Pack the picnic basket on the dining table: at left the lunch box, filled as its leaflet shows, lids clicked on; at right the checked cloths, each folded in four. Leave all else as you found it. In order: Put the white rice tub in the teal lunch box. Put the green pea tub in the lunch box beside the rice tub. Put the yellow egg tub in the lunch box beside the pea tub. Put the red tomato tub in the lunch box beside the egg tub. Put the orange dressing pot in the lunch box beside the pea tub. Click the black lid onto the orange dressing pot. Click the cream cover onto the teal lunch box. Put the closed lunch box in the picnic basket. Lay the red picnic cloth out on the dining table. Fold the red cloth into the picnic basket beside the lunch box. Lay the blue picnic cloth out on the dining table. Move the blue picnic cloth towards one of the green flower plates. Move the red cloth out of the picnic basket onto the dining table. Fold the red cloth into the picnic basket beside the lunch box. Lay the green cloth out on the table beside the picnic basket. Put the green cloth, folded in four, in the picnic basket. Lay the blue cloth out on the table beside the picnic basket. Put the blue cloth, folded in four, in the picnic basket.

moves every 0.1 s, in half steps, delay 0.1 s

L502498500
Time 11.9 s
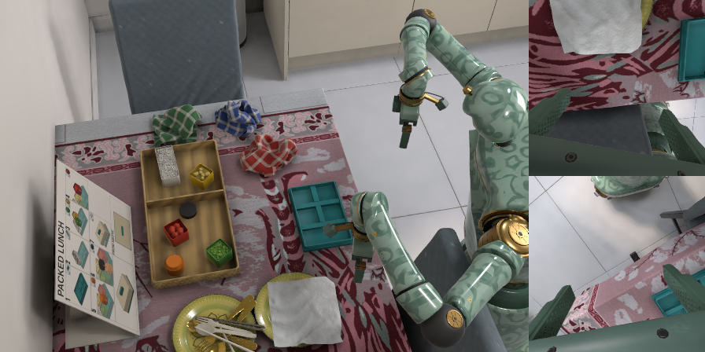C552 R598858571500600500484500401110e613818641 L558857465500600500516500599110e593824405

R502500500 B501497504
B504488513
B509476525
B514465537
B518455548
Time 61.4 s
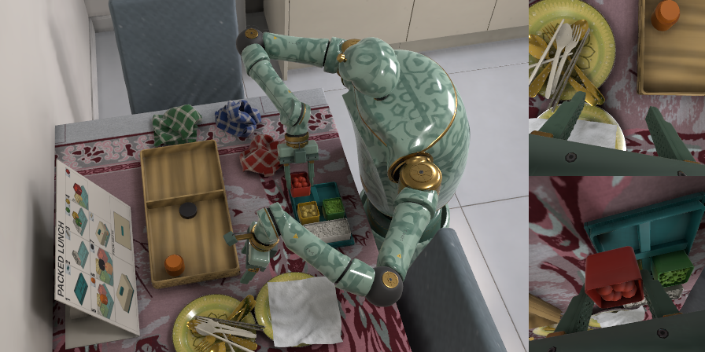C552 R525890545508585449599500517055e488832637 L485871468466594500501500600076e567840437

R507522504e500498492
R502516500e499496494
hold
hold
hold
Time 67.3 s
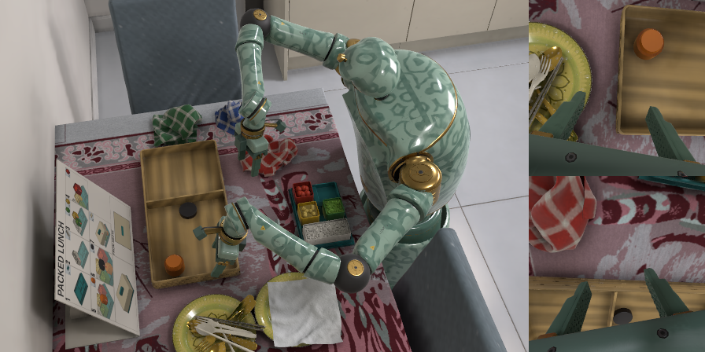C552 R483880557488599488547495412067e492812634 L465878477465594499498500600076e549843448

R463496509507534495500 L484504507500498502500
R466498505508534493500 L484504507
R469498502506534493500 L486504507
R470500496501532494500 L487502505
R473502490499532494503 L486502507
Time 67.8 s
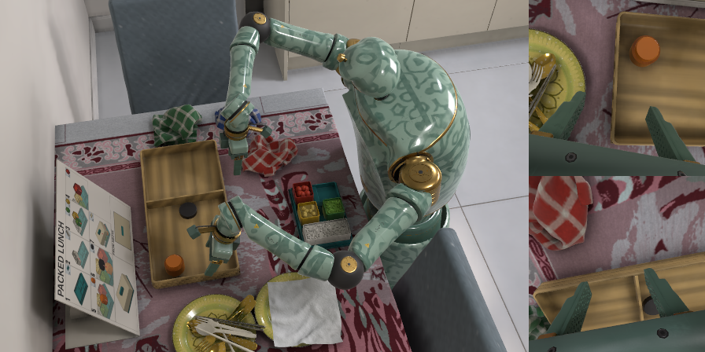C552 R474879558492600497517498401067e491813630 L461879479464593499497500600076e545844451

R476506487497534493500 L486504507500498500500
R477506483495534493500 L486504507
R479506481495534493500 L486504507
R479506481495534493500 L486502507
R479508483495534495500 L487504505
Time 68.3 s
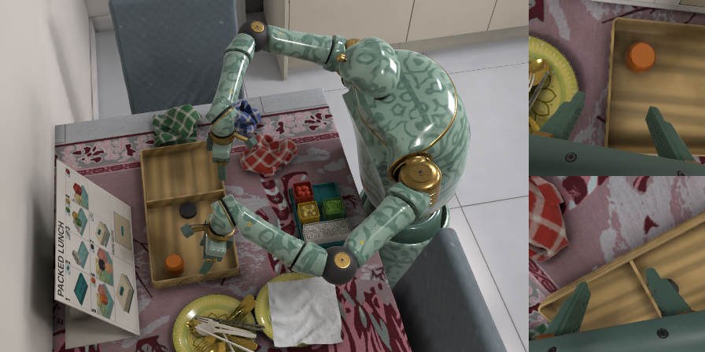C552 R467881554498600496485496401070e490817625 L457881481464593498497501600076e542845454

R477506483495532495500 L486502507
R477506483495534493500 L486502507500498502500
R477506481495534493503 L486502507
R477508481495534495500 L487504505
R477506481493534494500 L487504505
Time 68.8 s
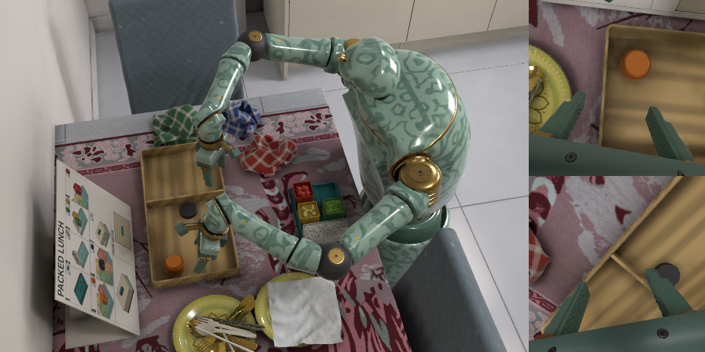C552 R460883549502600491451494413073e489821619 L452882482464593498496500600076e539845458

R477506481493534494500 L486504507
R477508481495534493500 L486504507
R477506481495532493500 L486504507
R479506481495532493500 L486504507
R477506481495534495500 L486504507500498502500
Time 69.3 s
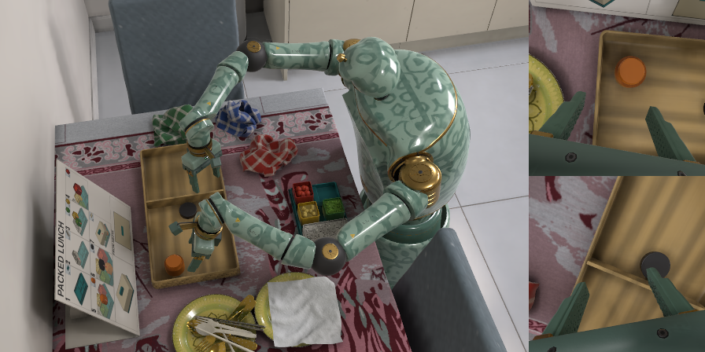C552 R454885544505599486428494430073e489826614 L448884484464593498496500600076e536845461

R477506481495534495500 L486504507
R477506481495534493500 L487502505
R476506481495534493503 L486502507
R477506481495534495500 L486502507
R477506483495532495500 L487504505
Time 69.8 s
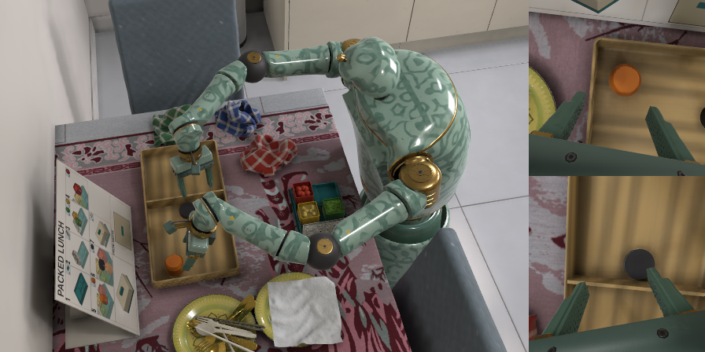C552 R448887539506598480410497457076e490830606 L444885486463593498495500600076e533846466

R481504484495528495500 L487502505
R483504486495524495500 L489502504
R486502489497518497500 L493500505
R491502492498512500500 L497500503
R497500497500508500500
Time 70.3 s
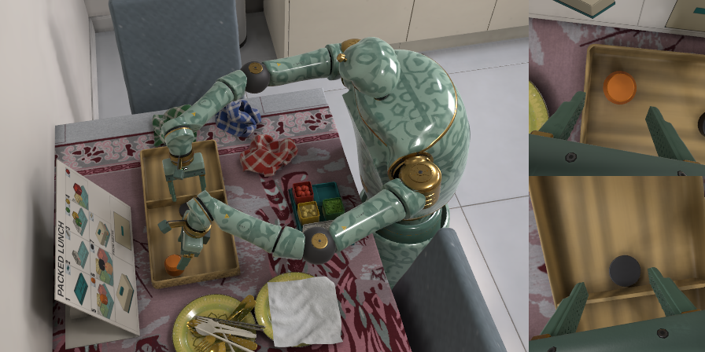C552 R443889535505597475402500478076e491833601 L441886487463593498495501600076e531846469

hold
hold
L500498500
hold
hold
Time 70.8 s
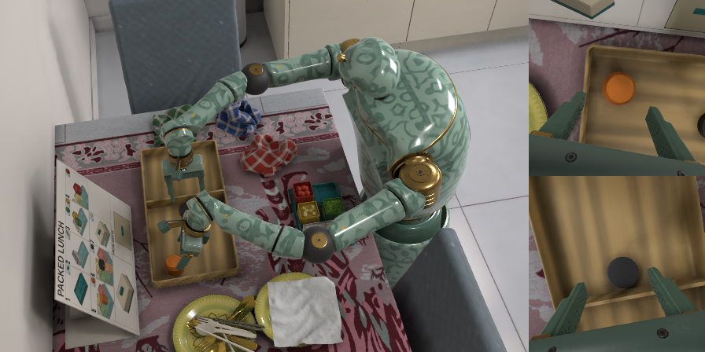C552 R442889535505597475402500481076e491833600 L441886487463593498495501600076e531846469

R502504500 L500502502500498500497
R500510500500500500497 L498508502
R500516500 L494516501
R500522498 L492520500
R498528498 L489526502502500502500
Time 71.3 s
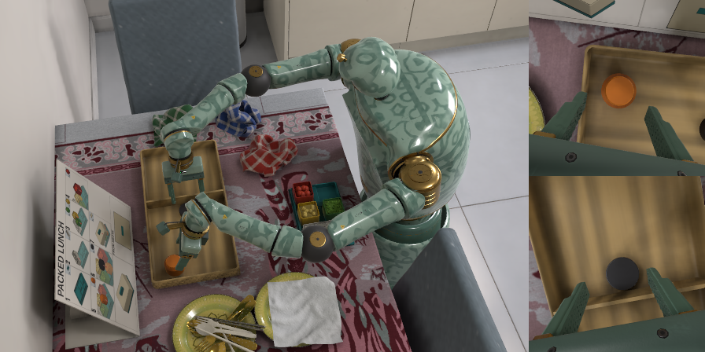C552 R442893535505597475402500480073e491835600 L440889487463593497494500600073e530847471

R498532500 L487530501502500502497
R498534500 L485532501
R496534499498500500497 L485532501
R498530498 L488526499
R500524498 L489522502
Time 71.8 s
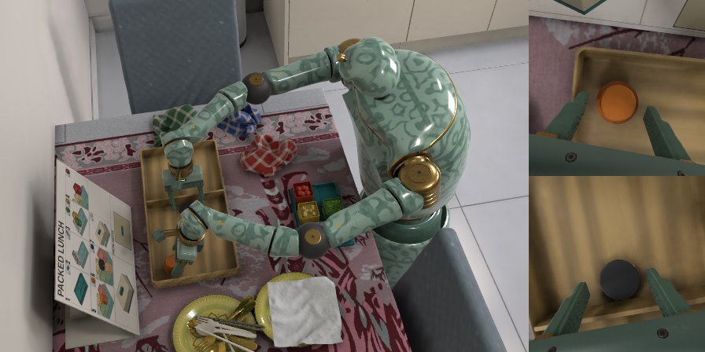C552 R441902534505596474402500480070e492841597 L436898488463593498494500600070e528851475

R500518500 L494516501
R498512500 L496512501
R500504500
R502500500
hold
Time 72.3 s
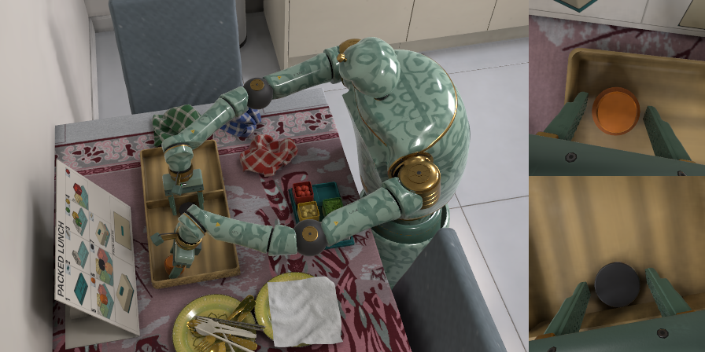C552 R441905534505596474402500480070e493843596 L435901488463593498494500600070e527851477

hold
R502498500500500500493 L500498500500498500493
hold
R500498500500500500493 L502498500500500500493
hold
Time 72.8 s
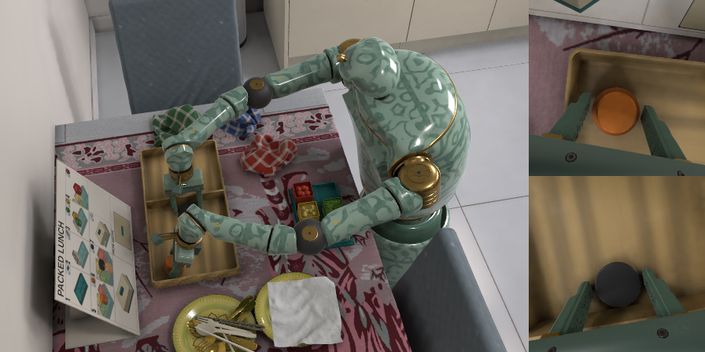C552 R441905534505596474402500480056e493843596 L434901488463593498493500600058e527851478

R502500500500500500493 L502498500500500500493
hold
R502498500500500502493 L500498502500500502493
L500498500
R502498500500500500500 L502498500500500500500
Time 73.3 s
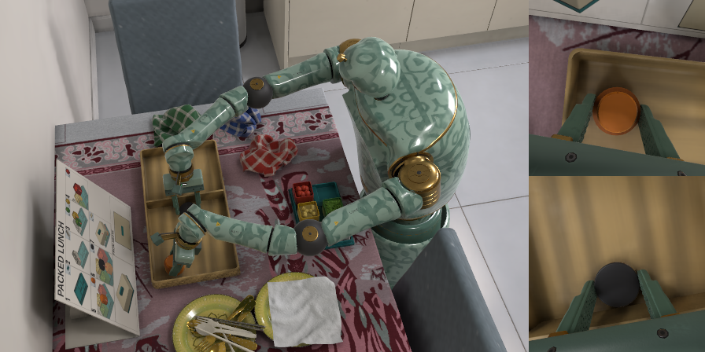C552 R441905534505596474402499480052e492843596 L434901488462592498493500600053e527852477

R500498502500500500504
L502498500
hold
R502498500
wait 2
R502492500 L502494500
R502486500 L502488500
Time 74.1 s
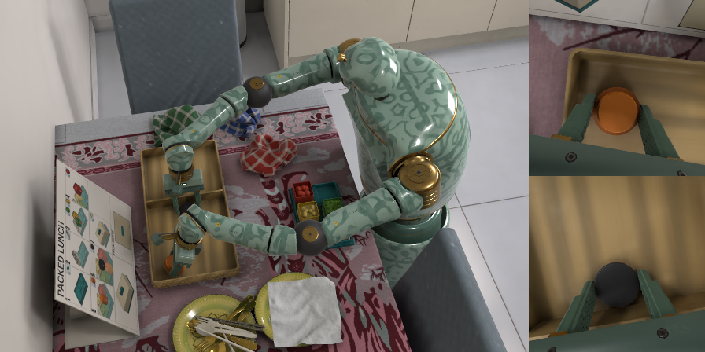C552 R441905534505596474402500480052e492842597 L435901488462593498493500600053e527851477

R504478501 L502480500
R504472501 L504476501
R504464501 L504472501
R506458501 L504466501
R507454506 L507462504
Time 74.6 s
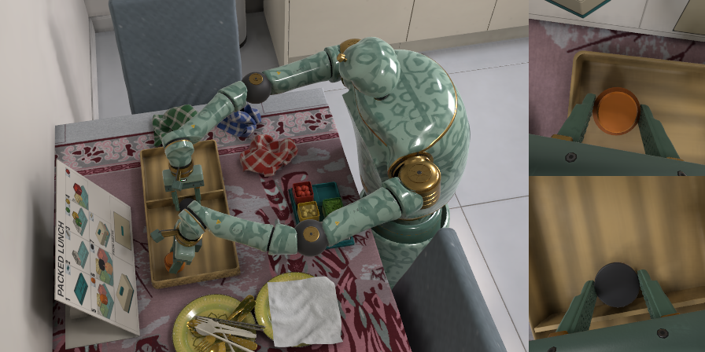C552 R442898534505596474402499481052e491837599 L435895488462593498493500600053e527849476

R510452512 L511460504
R512446519 L516456503
R515444524 L520452504
R517446528 L521454507
R517452528 L522462505
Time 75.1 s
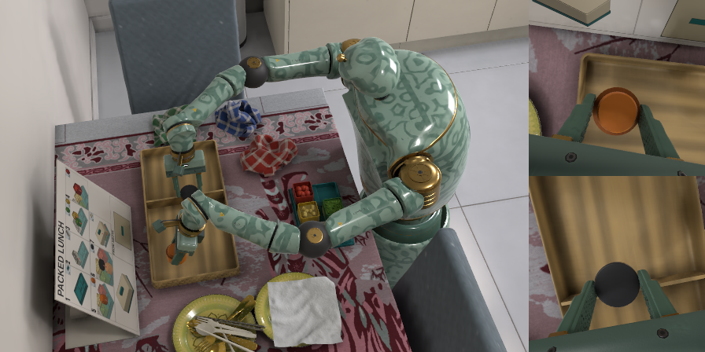C552 R444884539504596474402499481052e489829610 L438884489462592498493500600053e529845471

R513464523 L518470504
R511474517 L514476503
R506484509 L508486502
hold
hold
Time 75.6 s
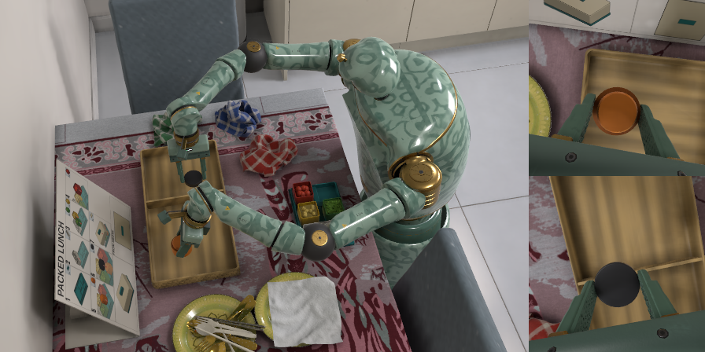C552 R447877543505596474402500481052e489825615 L442878489462593498493500600053e530843469

R502500500
hold
B499500500
B491500500
B477500500
B463500500
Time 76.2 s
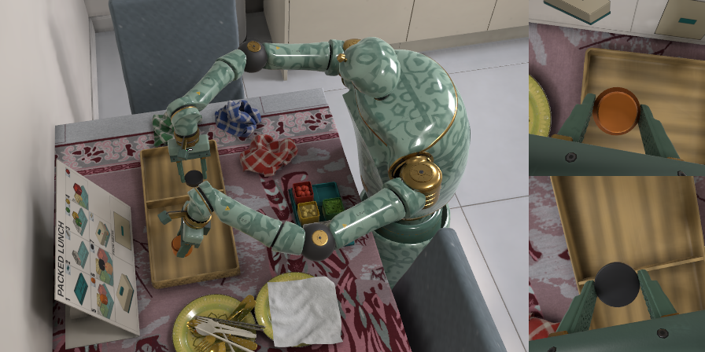C552 R449878544505596474402500481052e493825616 L444879490463593498494500600053e535843470

B452500501
B447500501
B447500501
B455500500
B468500500
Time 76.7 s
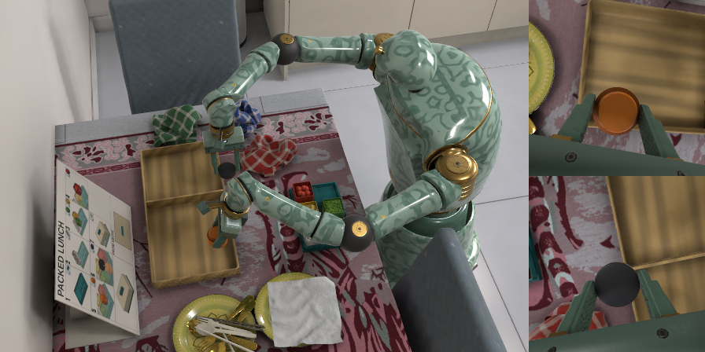C552 R475877551504596474402499480052e518825623 L470878497462592498493500600053e560843477

B482500500
hold
hold
hold
hold
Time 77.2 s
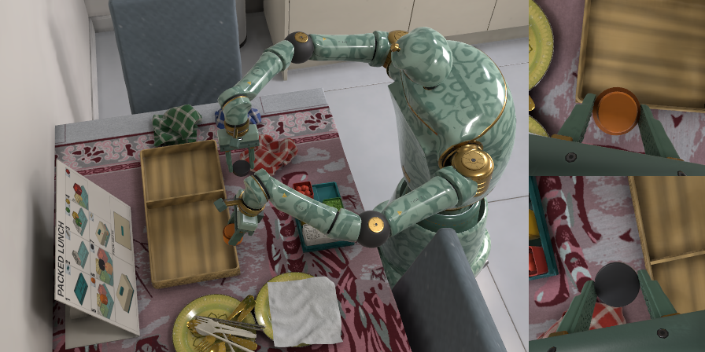C552 R481878552505596474402500480052e522825624 L475879498462593498493500600053e564843478

R505496505 L512496509
R506500511500498500500 L523500517
R509498516500496500500 L535502526500498500500
R514496521500494500500 L546502534
R517496528500494500500 L558502545500498498500
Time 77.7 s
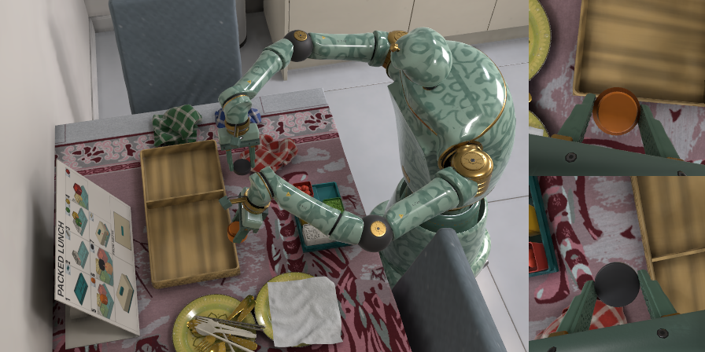C552 R482877554505596474402499479052e522824629 L481879502462592497492500600053e567845474

R518498532500492500500 L566502553500496498500
R517498534500492500500 L572502556
R519496535500492498500 L574502557500496500500
R520496533500492498500 L572502556500496498500
R520498533502492500500 L572502558500496498500
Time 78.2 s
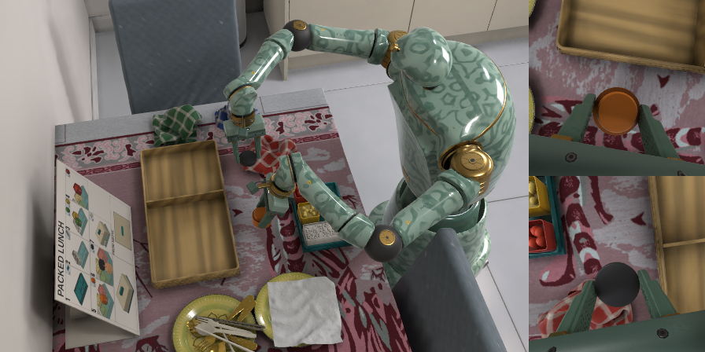C552 R487877563507596474404500472052e522823639 L499880516462592496489500599053e572844468

R517498534502492500500 L572504558
R517496534500492500500 L572504558500498498500
R520498533500492500500 L572502556500496498500
R520498533500492500500 L572502556
R520498533500492498500 L568504555500496500500
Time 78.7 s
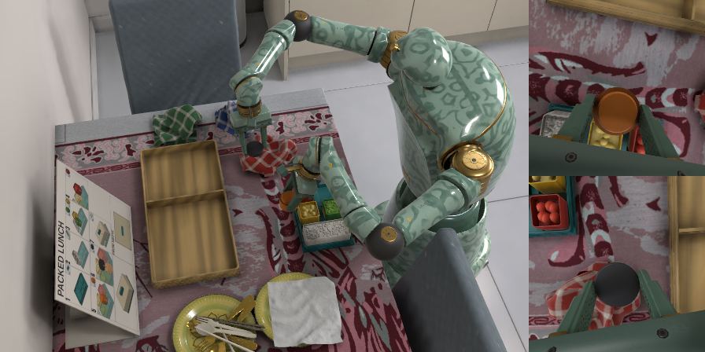C552 R492877573509597475407499464052e523823649 L520881532462592495486500599053e571839469

R520496533500492498500 L565506553
R517498534500492500500 L559508547
R517498534500492500500 L554508542e483490523
R520498533500492500500 L547510539500498498500
R520496533502492500500 L542514535
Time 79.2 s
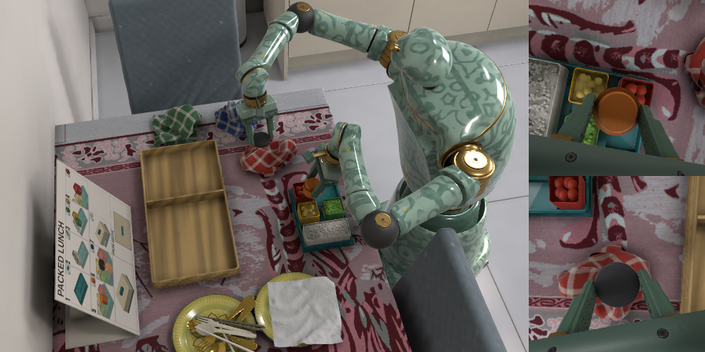C552 R496876581511596476409500458052e526823659 L534883543462592494484500599053e566835475

R518496532502492500500 L537516530
R518498532500492498500 L533520525
R518498532500492498500 L524526519
R520498533500494500500 L517530514
R518498530500494500500 L512528509
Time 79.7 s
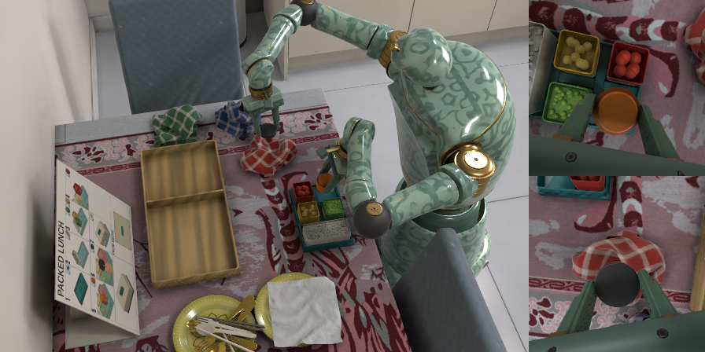C552 R501876589513597477413500451052e529823667 L543889549463593494484500599053e563836480

R513498525500494500500 L507524504
R508498518 L502520500
R508498512502498500500 L500516500e500524498
Le500516498
R502498502500498500500
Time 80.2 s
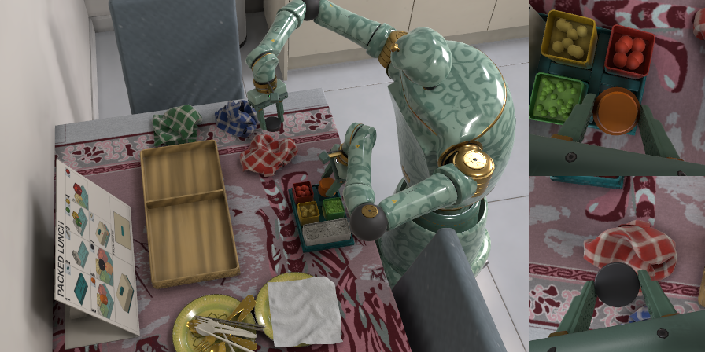C552 R504876594513597478414500448052e531823671 L544895550463593494484500599053e563841481

R502498500 L502498500
hold
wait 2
L500500500
L500504502
L502508502
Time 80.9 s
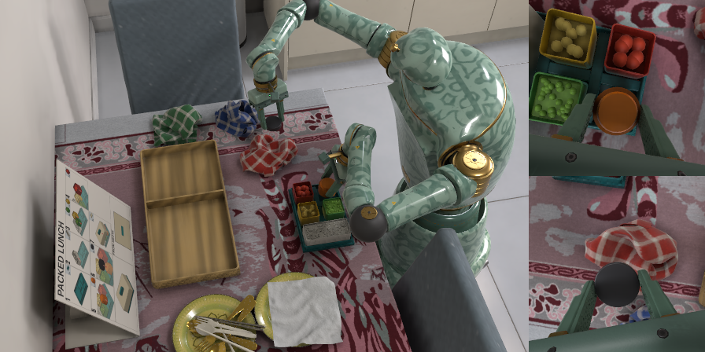C552 R504876595513597478415500448052e531823671 L544896550463593494484500599053e563841481

L502508500
L502506500
L500506500
L500508500
L502508500
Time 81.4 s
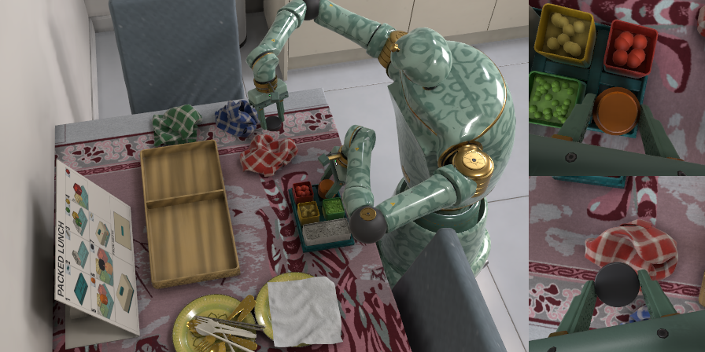C552 R504876594513597478415500448052e531823671 L543898550463593494484500599053e563843481

L502508500
L502508500
L502508500
L502508500
L502498500
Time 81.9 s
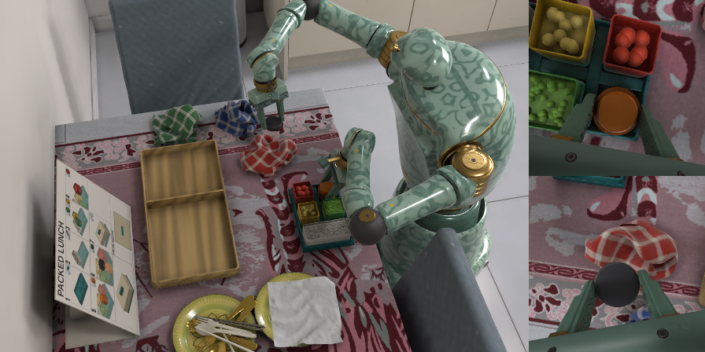C552 R504876594513597478415500448052e531823671 L544900550463593494484500599053e563845481

hold
hold
hold
hold
hold
L500500500500500500510
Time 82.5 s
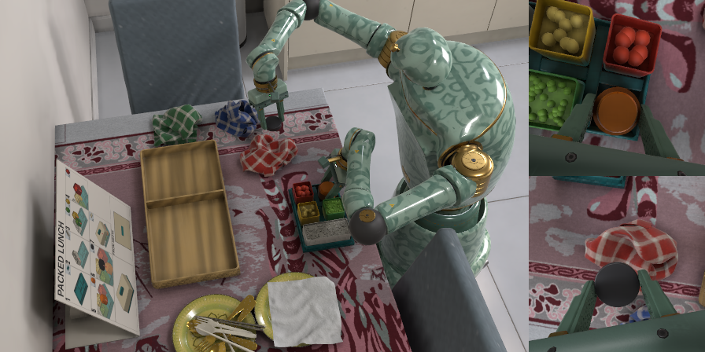C552 R504876594513597478415500448052e531823671 L544900550463593494484500599053e563844481

L502500500500500500508
L502500500
hold
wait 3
R507500497 L500492500
R514500493 L502482500
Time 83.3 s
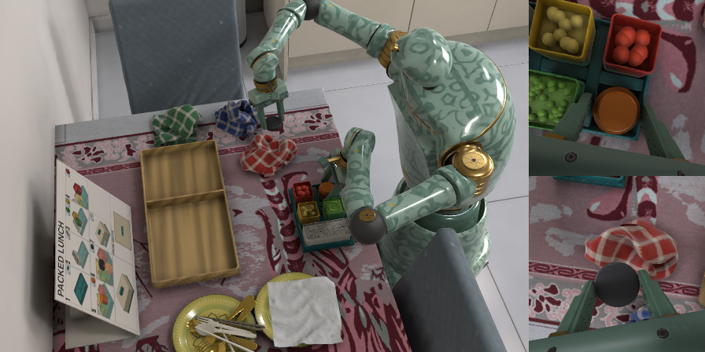C552 R504876594513597478415500448052e531823671 L544900550463593494484500599061e563844481

R521502490 L502472500
R527502487 L500464500502500502504
R534504483 L501454494
R539506480 L503446486500500500507
R541506478 L503444474500500500500
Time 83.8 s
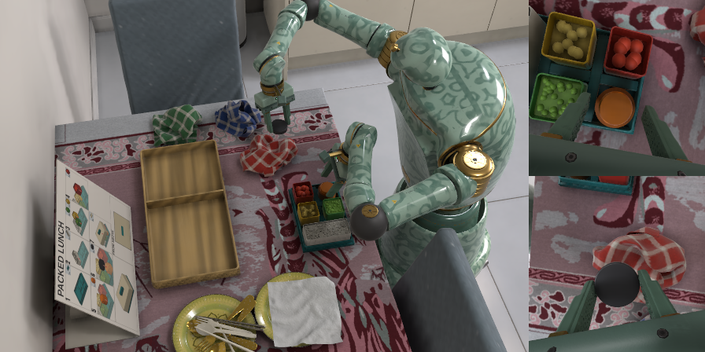C552 R511877591513597478415500448052e530823670 L544891549462592494484499599072e564835479

R542506476 L504446462500498502508e526466463
R540508474500498500500 L505448448e537474451
R536508473 L507448438500498502507e549474443
R533508470500496500500 L507448428499498504500e560476437
R531510468500494500500 L508448422497498503505e567484434
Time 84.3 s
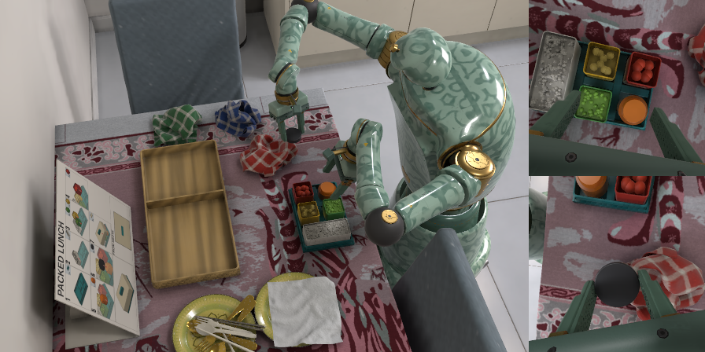C552 R521879584513597478415499447052e528824666 L545876537461592494483499599087e575827465

R528514465500494500500 L505452417498498502500e572492438
R524514462498494500500 L503452417499498504500
R524514462498492500500 L499454418499498504500
R524512462500492500500 L493458417497498503505
R524514462500492500500 L488460414497498505500
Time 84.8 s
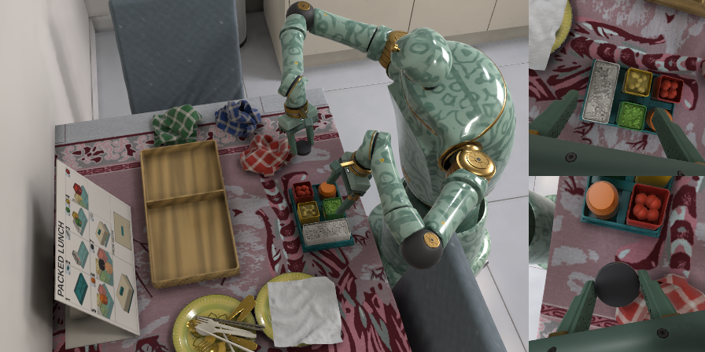C552 R528883574515597479419499441052e525826657 L545864515458590493482499598097e595826450

R522514462500494500500 L486462413496498507503
R524514462498494500500 L481464414499498506500
R524512464498492500500 L479466416499498506500
R521512468500492500500 L481472426497500505500
R518510473 L484476439497500505500
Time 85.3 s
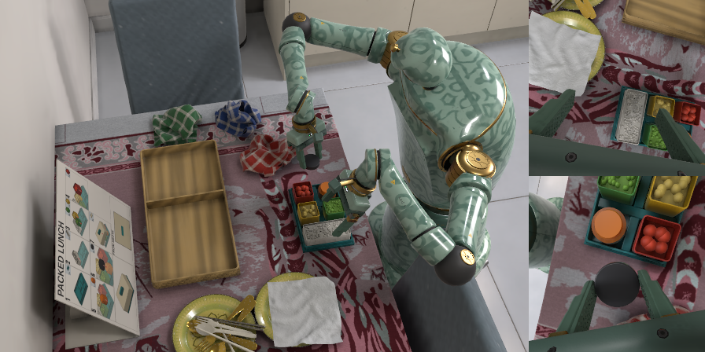C552 R534887563517597480424500435052e522828646 L539854490453588492481499598100e611830443

R512506480500498500500 L489482455
R509504488498496500500 L494486468499498504500
R506502493 L497490485
L499496496
hold
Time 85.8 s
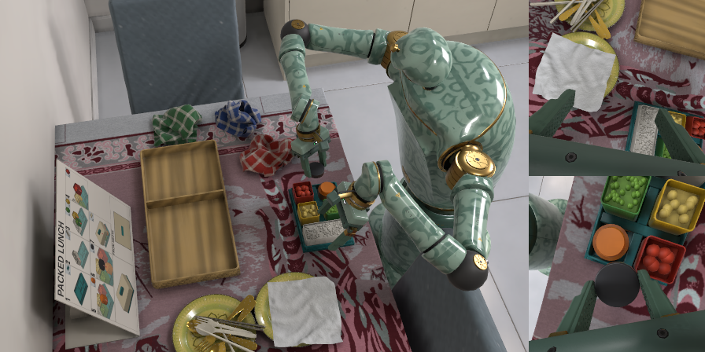C552 R536889559517596480425500434052e521829642 L537851483451587491481499598100e614831442

hold
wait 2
R505500497500500500490
R510502492
R515504485
R519504479
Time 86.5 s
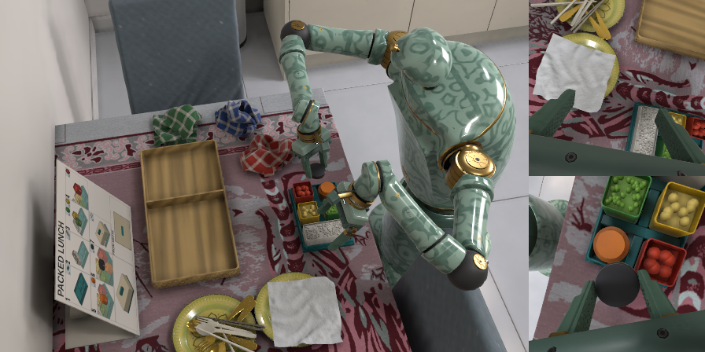C552 R537889558517596480425500434051e521829640 L537851483451586491480499598100e614831442

R523506476
R526510475
R523512476
R518512481
R515510487
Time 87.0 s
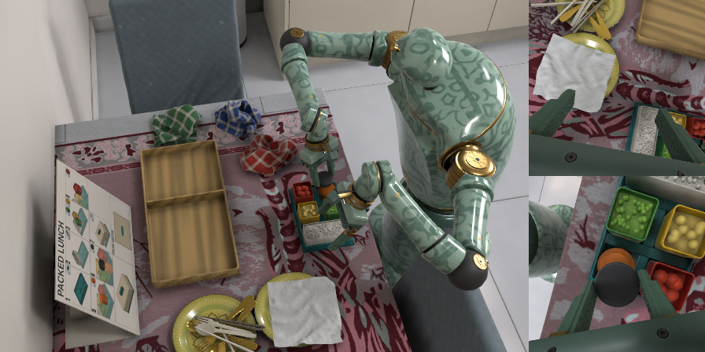C552 R543892552517596480425500434051e521831633 L537851483451586491480499598100e614831442

R510508492
R505508495
R502506498
hold
hold
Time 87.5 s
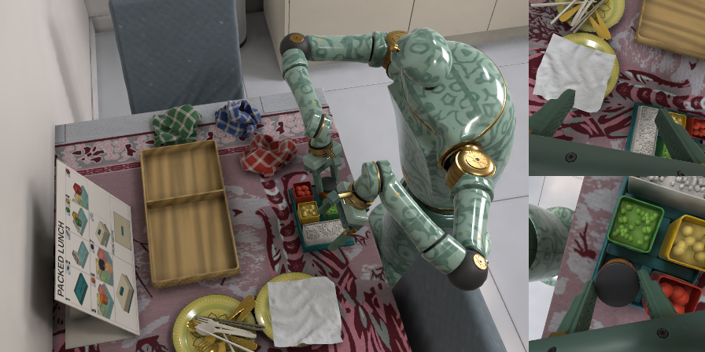C552 R545894550517596480425500434051e521832632 L537851483451586491480499598100e614831442

hold
R500500500
R500504500
R502506502
R502504502
R500504500502502500500
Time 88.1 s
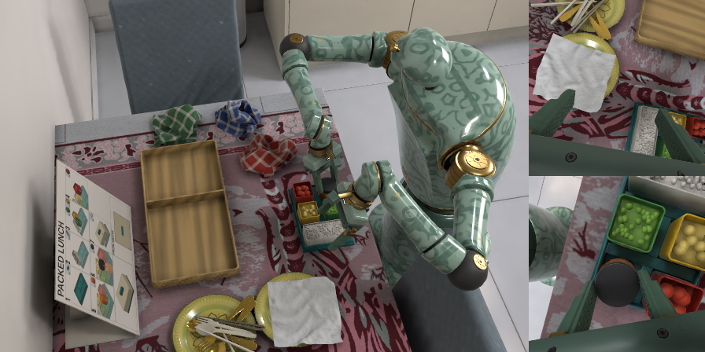C552 R545895550517596480425499434051e521833632 L537851483451586491480499598100e614831442

R500506500
R502506500
R502506500
R502504500
R502504500
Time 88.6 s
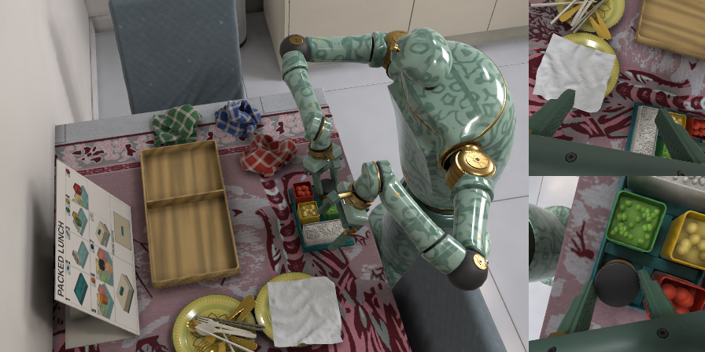C552 R544897550517597480425500434051e521833631 L537851483451586491480499598100e614831442

R502506500
R500508502
R500498500
hold
R502500500
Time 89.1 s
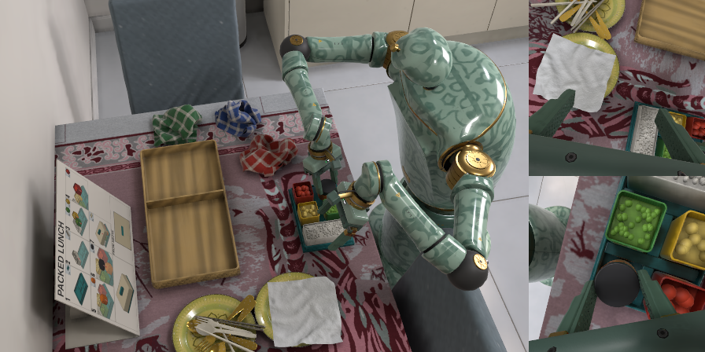C552 R544897550517597480425500434051e521833631 L537851483451587491480499598100e614831442

hold
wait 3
R500502502
R500504502
hold
R500506500
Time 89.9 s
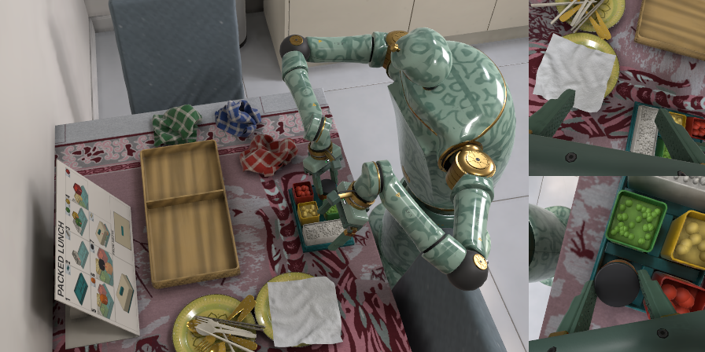C552 R544897550517596480425500434051e521834631 L537851483451586491480499598100e614831442

R500508500
R502510500
R502512500
R500512502
R500514502
R500516502
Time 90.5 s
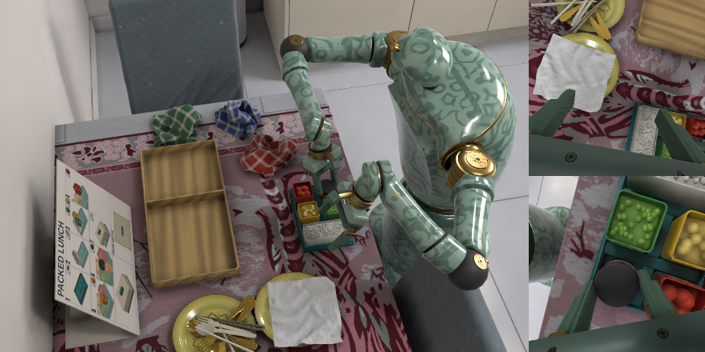C552 R545897550517596480425500434051e520834631 L537851483451586491480499598100e614831442

R500518500
R500520500
R500522500
R500524502
R502526502
R498500500500500500500
R500500500502500500500
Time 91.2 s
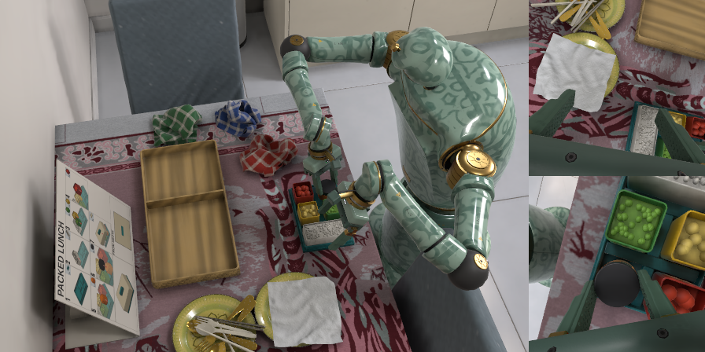C552 R544897550518596479425500434051e520834632 L537851483451586491480499598100e614831442

hold
hold
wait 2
R502500502
R502498502
R502496500
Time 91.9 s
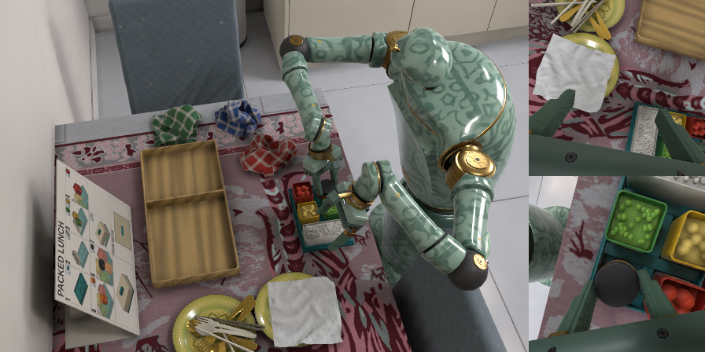C552 R544897550517596480425500434051e520834631 L537851483451586491480499598100e614831442

R502494500
R502492500
hold
R500496500
hold
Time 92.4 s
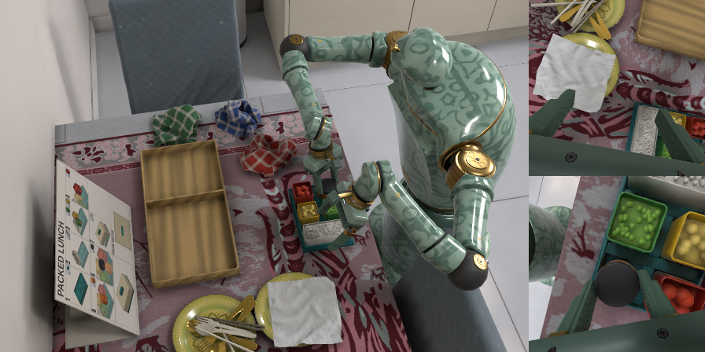C552 R545896550517597480425500434051e521833631 L537851483451586491480499598100e614831442

hold
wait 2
R502502500
R502504500
R500504500
R500502500
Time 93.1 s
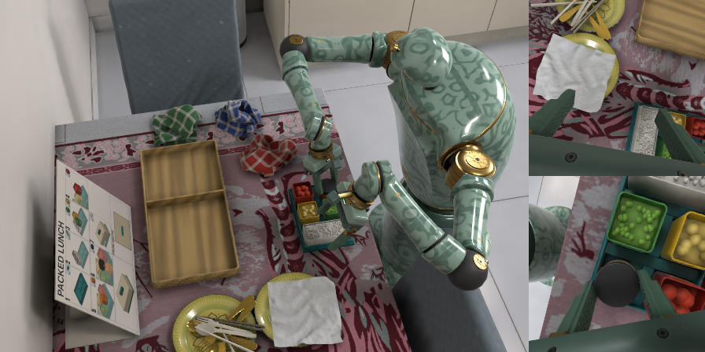C552 R545897550517597480425500434051e521833631 L537851483451586491480499598100e614831442

hold
R502500502
hold
hold
hold
R500498500500500500510
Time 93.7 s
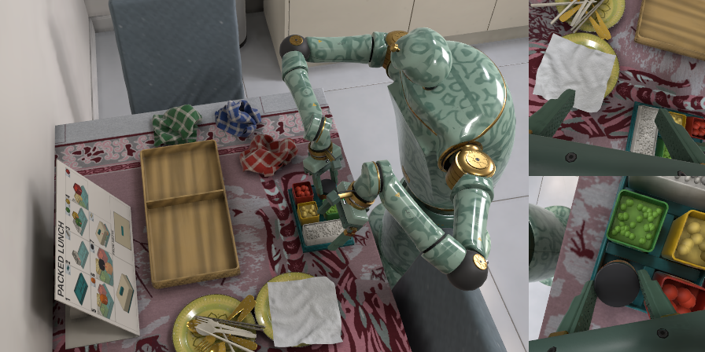C552 R545897550517596480425500434051e520834631 L537851483451586491480499598100e614831442

hold
hold
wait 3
R502492500
R502482500
R502472500
